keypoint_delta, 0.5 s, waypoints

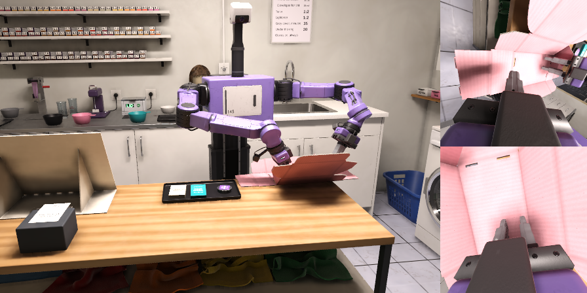R 270 505 1277, 42 90 6, 15 -1 -99, 28. L 458 447 1320, -50 84 -22, -85 -53 -9, 0. Base. Camera 1384, 0 28 96, 100 1 0

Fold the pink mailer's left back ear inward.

R501508500497501505499501496 L512532398542512468545506468 B500500500
